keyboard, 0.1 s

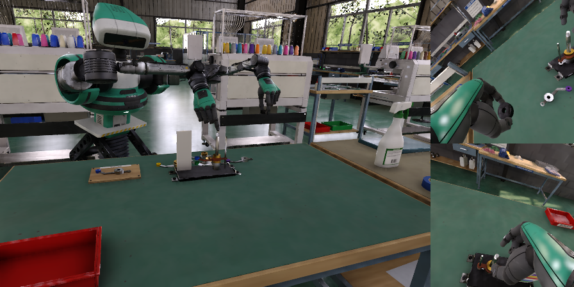R 13 247 959, 34 94 4, 6 2 -100, 24, tips 15 20 124, 15 74 125, 7 43 74, -10 40 65, -21 39 59. L 217 224 1151, 0 100 0, -34 0 94, 15, tips 15 -26 124, 16 -68 125, 7 -45 63, -10 -43 56, -22 -42 51. Base. Camera 428, 1 31 95, 100 -3 0

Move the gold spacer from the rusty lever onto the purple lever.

R> f21 s1 x1 L> x15
